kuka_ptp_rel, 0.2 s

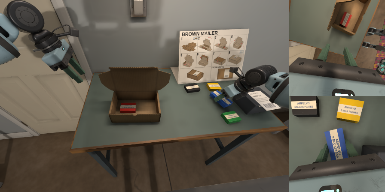R joints 92 68 -75 86 82 -62 -1, 570 -463 32, 32 11 -94, 31 -95 0, 51. L joints 118 39 -79 79 103 -90 -43, 592 203 217, 2 -32 -95, -100 -9 1, 45. Torso joints 417. Base. Head -6 47. Camera 188 -9 504, 68 -7 -73, -11 -99 0

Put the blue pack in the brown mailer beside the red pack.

R: PTP_REL {A1 5.90, A2 1.17, A3 -0.64, A4 1.62, A5 1.97, A6 -5.06, A7 0.46}
R: GRIP(44.9)
L: PTP_REL {A1 0.02, A2 -0.11, A3 -0.01, A4 -0.17, A5 -0.01, A6 -0.03, A7 -0.05}
